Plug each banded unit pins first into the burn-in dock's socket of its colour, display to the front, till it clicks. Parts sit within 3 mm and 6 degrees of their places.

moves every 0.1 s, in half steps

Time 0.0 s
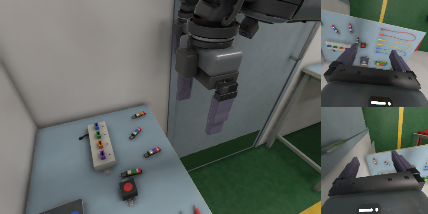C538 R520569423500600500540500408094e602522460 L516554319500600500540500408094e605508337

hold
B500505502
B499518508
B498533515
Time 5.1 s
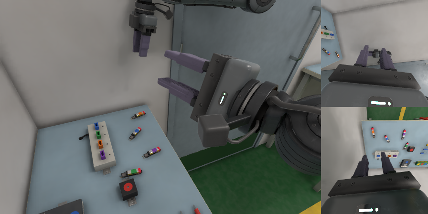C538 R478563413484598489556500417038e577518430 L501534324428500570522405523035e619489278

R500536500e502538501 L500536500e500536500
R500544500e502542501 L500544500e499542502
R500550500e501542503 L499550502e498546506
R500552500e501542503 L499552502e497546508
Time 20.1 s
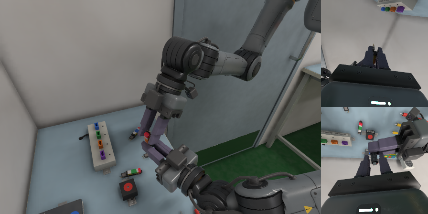C538 R491585331465587465572500430028e573569407 L490592334429500570430512429014e609554296

R500500500500500500500
R500500500
hold
hold
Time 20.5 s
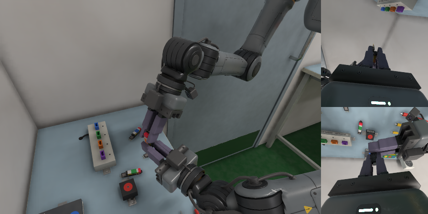C538 R491585331465587465572500430016e573569408 L490592334429500570430512429014e609554296

L500500500500500500522
hold
hold
hold
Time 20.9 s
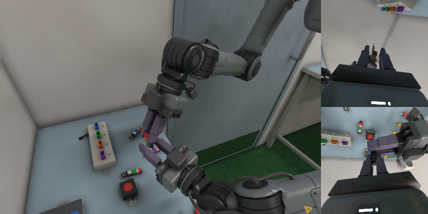C538 R491586331465587465572500430016e573569408 L490592334429500570430512429036e609554296

hold
hold
R497500503 L503500499
R485500514 L511500491
R469502528500502500500 L522502478
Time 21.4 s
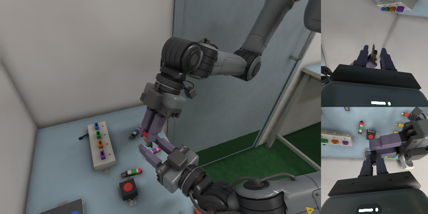C538 R490586332465587465572500430016e573569408 L491592333429500570430512429036e610554295

R450510540497508501500 L535500466
R432520551497514503500 L542500457
R422528555496520505500 L538500462
R417532556495524507500e477496517 L526500475
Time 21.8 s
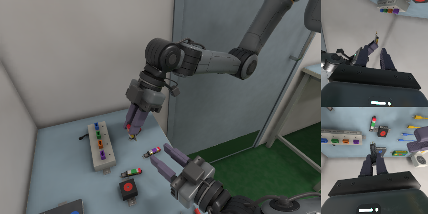C538 R476590342460585466564500424016e570568410 L499592325428500570431512429036e619557288

R415532557495526507500 L513498487
R415534557495526507500
R415534555497524508500
R417536552497524508500
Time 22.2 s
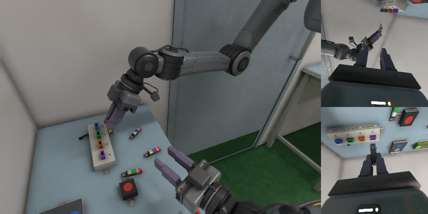C538 R458597355450582472549500413016e563565413 L501592324429500570431512429036e621557287

R428536532496518505500
R442538514497512503500
R464538500
R484534497
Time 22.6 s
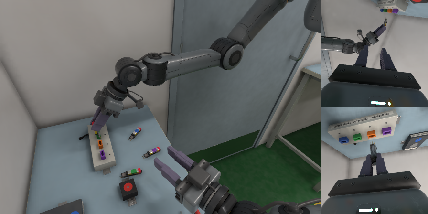C538 R445606359446580476540500408016e556560413 L501592324429500570430512429036e621557287

R497520497
hold
hold
R500500500
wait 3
R500502500
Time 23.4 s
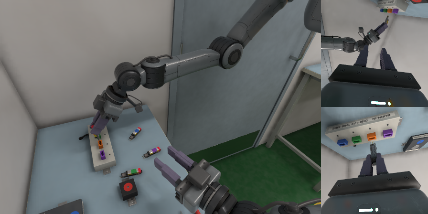C538 R444608359446580476540500408016e555559412 L501592324429500570430512429036e621557287

R500508500
R500512500
R501512498
R501510498
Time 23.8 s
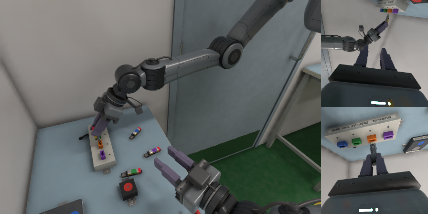C538 R444610359446580476540500408016e555559412 L501592324429500570430512429036e621557287

R502510501
R502510501
R502510501
R502508501
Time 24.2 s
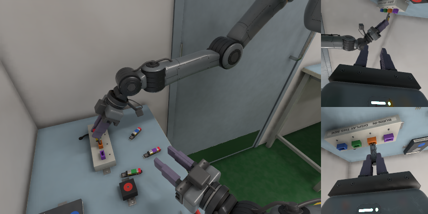C538 R444612359446580476540500408016e555559412 L501592324429500570430512429036e621557287

R502510501
R502512501
R502514501
R502512501
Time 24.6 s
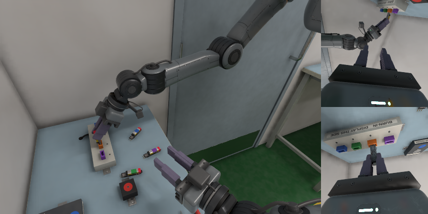C538 R444615359445580476540500408016e555559412 L501592324429500570430512429036e621557287

R502512501
R504516501
R506522502
R506526502
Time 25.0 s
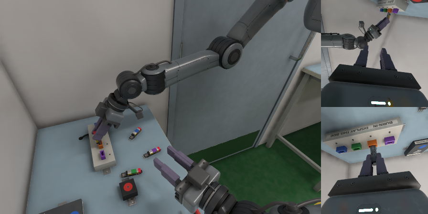C538 R444615359445580476540500408016e555559412 L500592324429500570430512429036e621557287

R508530503
R508534503
R509538503
R504502499500500500500
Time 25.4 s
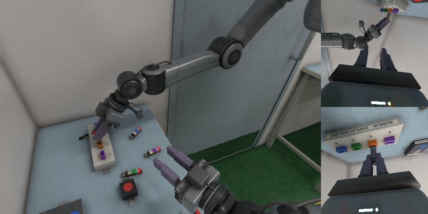C538 R444615359444579475540500408016e556559412 L500592324429500570430512429036e621557287

R502502501501500498500
hold
hold
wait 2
R500500500
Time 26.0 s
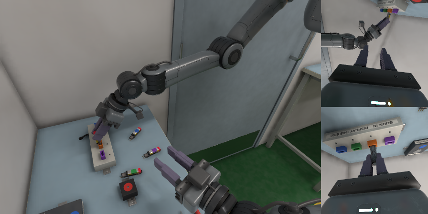C538 R444615359445580476540500408016e555559412 L501592324429500570430512429036e621557287

R500498500501498496500
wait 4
R500496500
hold
R500494500
hold
hold
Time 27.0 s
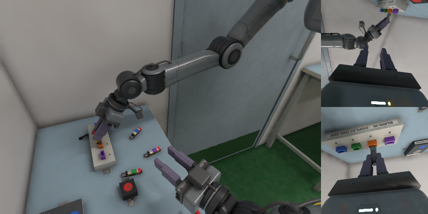C538 R444615359445580475541500409016e555559412 L501592324429500570430512429036e621557287

R500494500501500498514
hold
hold
hold
hold
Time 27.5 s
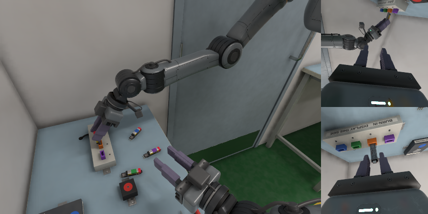C538 R444614359445580475541500409030e555559412 L501592324429500570430512429036e621557287

hold
R507496505 L500500500490500509500
R521484512 L500500500472500526500
R549480517503500499500 L500500500455500544500
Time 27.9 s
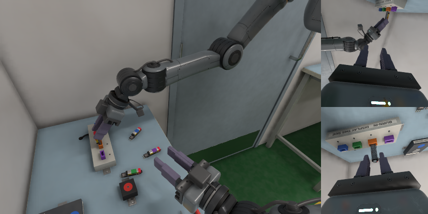C538 R446612360446580476541500409030e557561413 L501592324429500570430498429036e621557286

R578480519505498493500 L502502501442500558500
R595490514506496487508 L501500498434500564500
R604508506508492484500 L501500498433500566500
R608524499511490481500 L500498500433500566500
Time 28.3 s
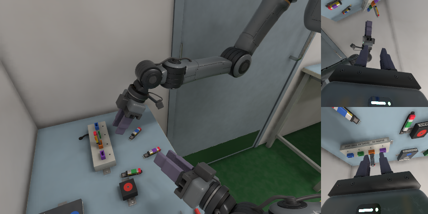C538 R466610363453585477544500410030e570571419 L501592324429500570445437445036e621555283

R609530497512492477500 L500500500433498566500
R607530497512492477500 L500500500433498566500
R603530495512490477500 L500500500433500566500
R586532496511492481500 L500500500439500559500
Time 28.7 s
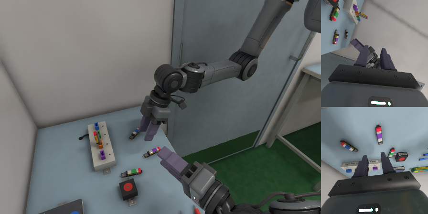C538 R489616362469594483550501413038e579576423 L501592324429500570488401488036e621552280

R558530497506494487500 L498500499449500550500
R530524500503498492500 L498500499465500534500
L500500500484500516500
R502502501
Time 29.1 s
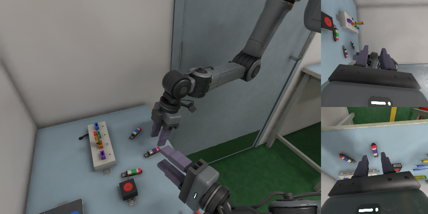C538 R497621362475596485552500414038e583577423 L501592324429500570515402515036e620550279

hold
hold
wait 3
R500502500
hold
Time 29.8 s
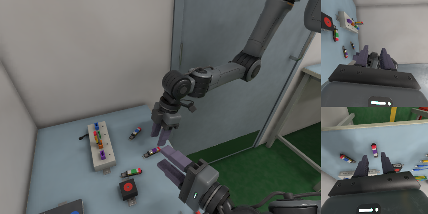C538 R497621362475596485552500414038e583577423 L501592324429500570515402515036e620550279

R500502500
hold
hold
R501516498500498500500
R499532497
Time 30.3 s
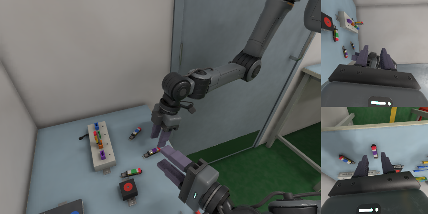C538 R497624362476596485552500415038e583577423 L501592324429500570515402515036e620550279

R500542500499498502500
R500544500
R499540502
R497530501
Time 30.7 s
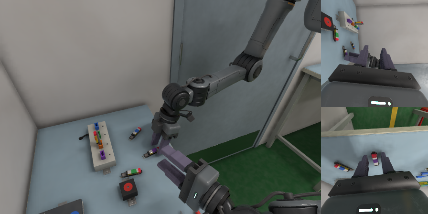C538 R497633362475596484553500415038e584578423 L501592324429500570515402515036e620550279

R500516500
hold
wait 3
R500500500500500500472
hold
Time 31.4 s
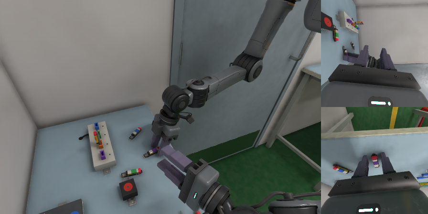C538 R497634362475596484553500415038e584578423 L501592324429500570515402515036e620550279

hold
hold
hold
hold
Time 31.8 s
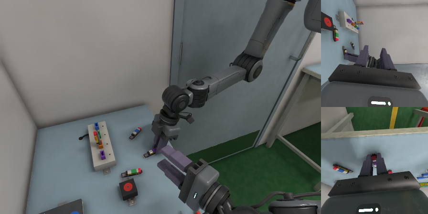C538 R497634362475596484553500415016e584578423 L501592324429500570515402515036e620550279

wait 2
R498492499
R499476497500498500500
R499454491499496502500
R500436483497494503500
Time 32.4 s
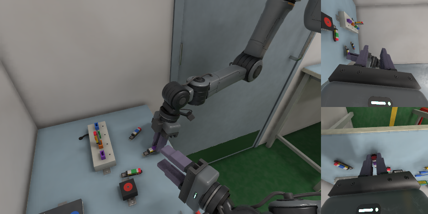C538 R497629361475595484554500416016e584578423 L501592324429500570515402515036e620550279

R500424475495492507500
R502418463493488508500
R504418453493486508500
R502422446490484509500
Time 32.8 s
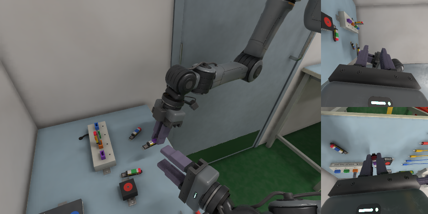C538 R497611353471593477561500421016e583577421 L501592324429500570515402515036e620550279

R501428441490484511500
R504436440490484511500
R503448448492486510500
R502462463494490506500
